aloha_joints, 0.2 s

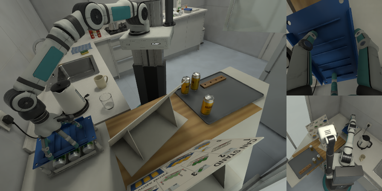R joints 17 73 45 0 63 14, 757 -206 141, -1 0 -100, 86 -50 -1, 147, tips 0 -81 150, 84 -27 147, 53 71 147, -43 60 150, -87 -28 146. Torso joints 871. Camera 942 301 637, -69 -28 -67, -26 96 -13
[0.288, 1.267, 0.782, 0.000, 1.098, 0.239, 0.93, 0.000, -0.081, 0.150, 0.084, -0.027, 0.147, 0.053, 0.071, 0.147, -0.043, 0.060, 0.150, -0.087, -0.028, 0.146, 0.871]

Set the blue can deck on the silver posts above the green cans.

[0.288, 1.296, 0.749, -0.002, 1.097, 0.241, 0.83, 0.000, -0.081, 0.150, 0.077, -0.025, 0.149, 0.048, 0.065, 0.150, -0.044, 0.060, 0.150, -0.076, -0.024, 0.151, 0.871]
